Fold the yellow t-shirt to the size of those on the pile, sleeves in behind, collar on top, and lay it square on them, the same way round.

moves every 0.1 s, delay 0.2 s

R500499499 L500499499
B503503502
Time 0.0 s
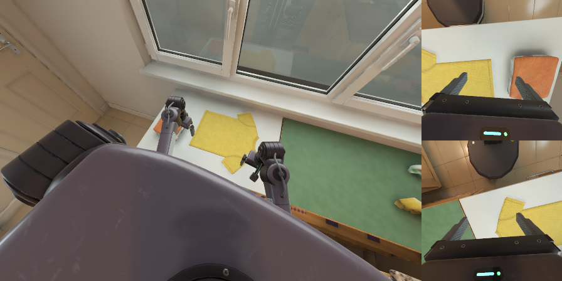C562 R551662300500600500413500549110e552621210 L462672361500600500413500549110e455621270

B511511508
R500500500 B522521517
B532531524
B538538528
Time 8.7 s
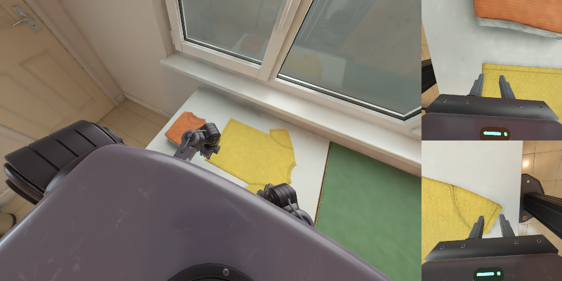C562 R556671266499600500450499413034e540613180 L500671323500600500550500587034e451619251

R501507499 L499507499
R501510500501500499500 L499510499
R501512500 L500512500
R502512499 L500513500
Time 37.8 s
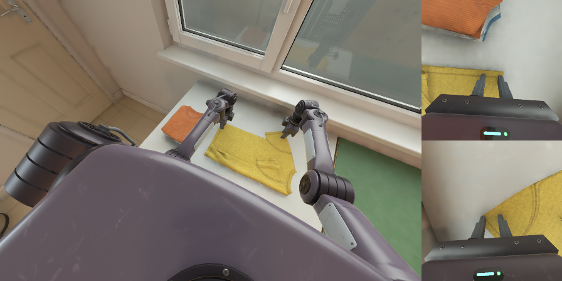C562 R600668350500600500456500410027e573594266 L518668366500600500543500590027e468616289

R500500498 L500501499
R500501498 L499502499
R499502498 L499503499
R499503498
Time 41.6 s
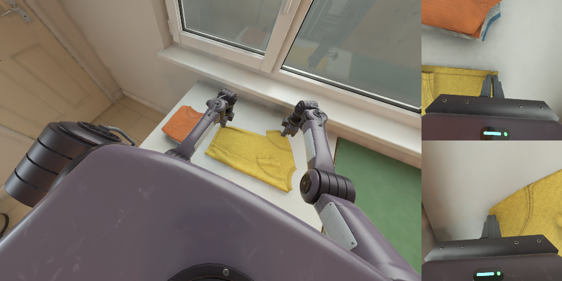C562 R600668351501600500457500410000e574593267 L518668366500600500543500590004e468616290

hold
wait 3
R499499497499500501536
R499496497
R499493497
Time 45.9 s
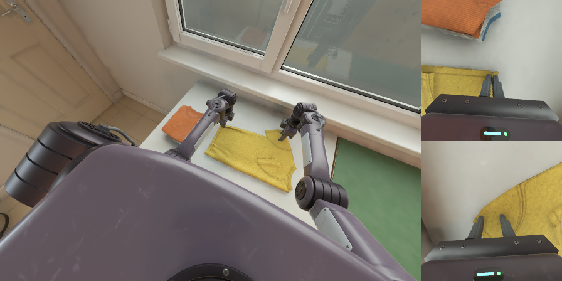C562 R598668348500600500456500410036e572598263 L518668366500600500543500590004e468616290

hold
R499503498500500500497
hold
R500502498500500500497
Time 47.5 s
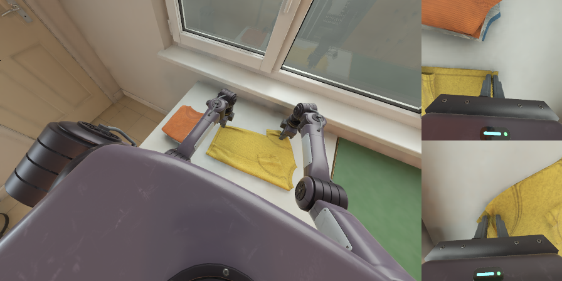C562 R598668348499600501456500410015e572598263 L518668366500600500543500590004e469616290

hold
R499502498500500500497
hold
R499502498500500500497
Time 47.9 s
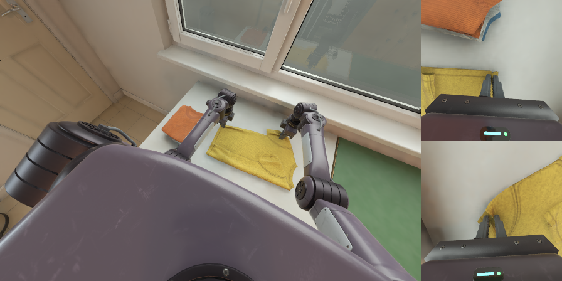C562 R598668348499600500456500410010e572598263 L518668366500600500543500590004e468616290

R499503498
R500503498500500500497
hold
hold
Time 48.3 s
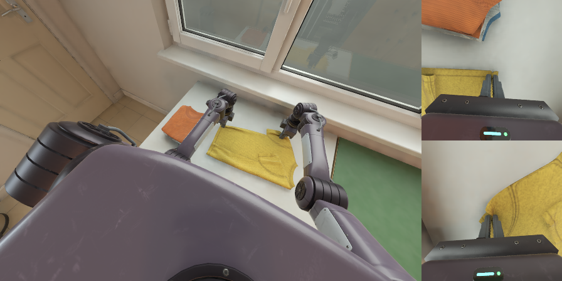C562 R598668348500600500456500410006e572598263 L518668366500600500543500590004e468616290

R499502498
hold
R500502498500500500507
hold
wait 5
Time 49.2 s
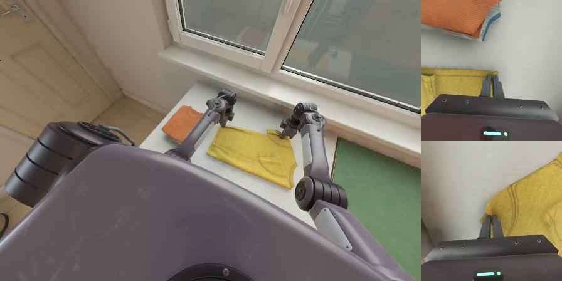C562 R598668348500600501456500410004e572598263 L518668366500600500543500590004e468616290

R499500498500500499490 L499502499501500500490
R499497498 L499501499
R499494498502500498500 L499499498502500499500
R499490497503500498500 L499498498503500498500
R499486495504500498500 L498496498505500498500
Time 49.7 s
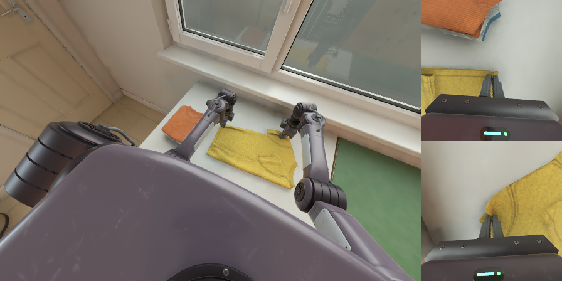C562 R597668348500600501456501410004e571599262 L518668366500600501544499590004e468616290

R498484494505500498500 L498494497505500498500
R496483491506500497500 L498493496506499497500
R495482490506499497500 L499493496506499497500
R494482487506499497500 L498493495506500497500
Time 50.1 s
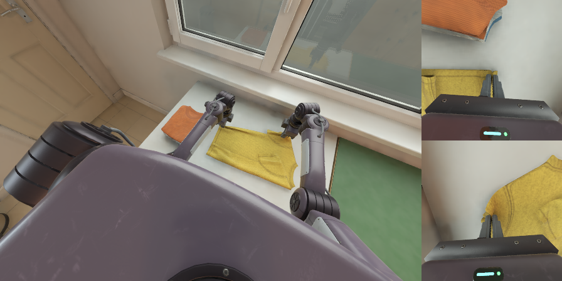C562 R597661346504600508456509410004e569604256 L518666365504600508543491590004e465618286

R494483486507500497500 L498493495507500497500
R493485483507500497500 L497493494507500497500
R492486482506500497500 L497493493507500497500
R491487481506500497500 L497494493507500497500
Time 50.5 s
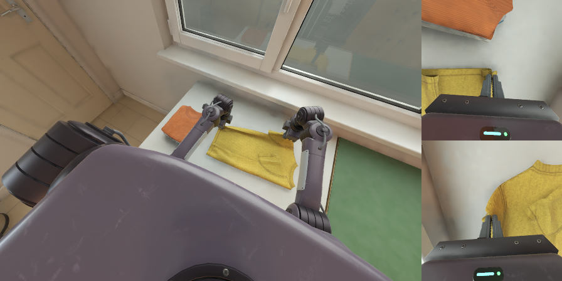C562 R594654341509598518458520412004e565612246 L517663363508598518542480589004e460620281

R491489480506500497500 L496495493506500497500
R490492478506499497500 L496496492506500496500
R490494478507499497500 L497496492507499496500
R490496478507500497500 L496497492507499497500
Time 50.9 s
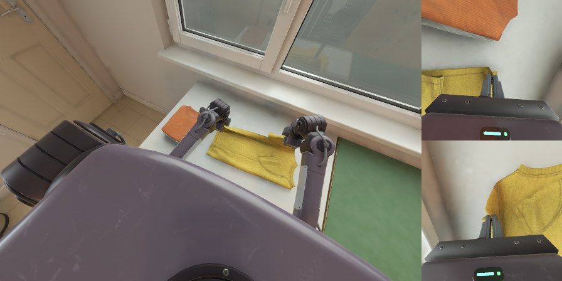C562 R590648332514595527459531414004e562617234 L516661361513595528541469586004e453621276

R491498478506500497500 L496498492506500497500
R491500478506500497500 L497499492506500497500
R491502479507500497500 L497499492507500497500
R491505480507500497500 L497500493507500497500
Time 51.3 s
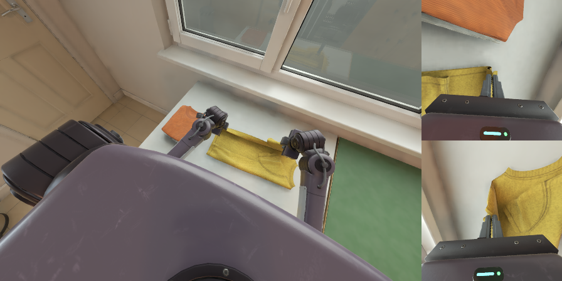C562 R586647323518591537461541417004e561620219 L514660357517591537538459583004e444621272

R492507482506499497500 L497501493507500497500
R493509484506499497500 L498502493507500497500
R493511485507500497500 L498503494506500497500
R493513487507500497500 L498504495506499497500
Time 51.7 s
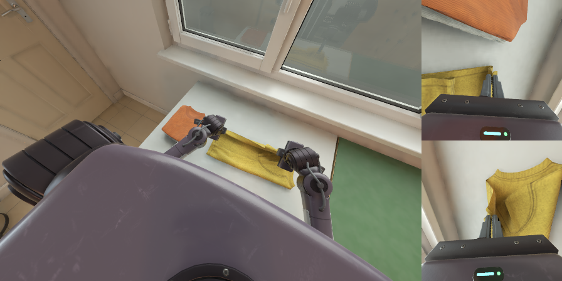C562 R583650315522586546464551422003e569619203 L513660355521586547536449578004e433618271

R495514489506499497500e533480484 L498504496507499497500
R496514491506499498500 L498504497506500497500
R497514493506500498500 L498504497505500497500
R498512496505500498500 L498504498505500498500
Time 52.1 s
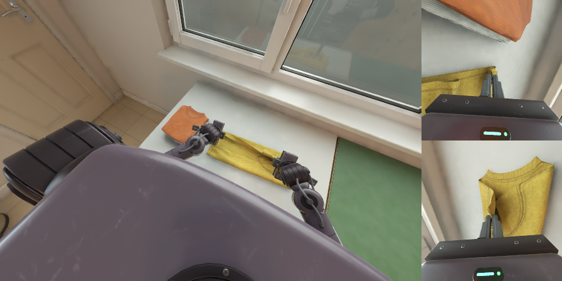C562 R580655310525581553467559426003e586610192 L512662353524581554533441573003e424615274

R499509498503500498500 L499503499504500499500
R499507498502500498500 L500502500503500499500
R500505498502500499500 L500501499502500499500
R500502499
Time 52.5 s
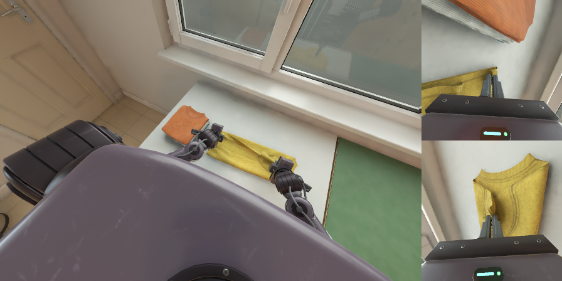C562 R579661308527576559469565431003e592606191 L512664352527576560531435569003e420613274

hold
hold
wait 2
R499500501
hold
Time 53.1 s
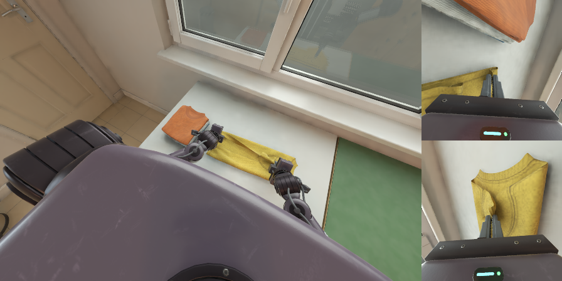C562 R579662308527575560469566432003e592605191 L512664352527575561531434568003e420613274

hold
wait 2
R500499501 L500499500
R501499502501500499500 L500499501
R502499503 L500500501
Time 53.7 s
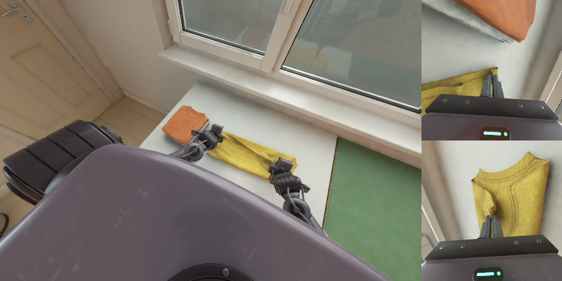C562 R579662308527575560469566432003e592606191 L512664352527575561531434568003e420613274

R502499503 L500500501
R502499503 L501499501501500499500
R501499502 L501499501
R500499501 L500499500
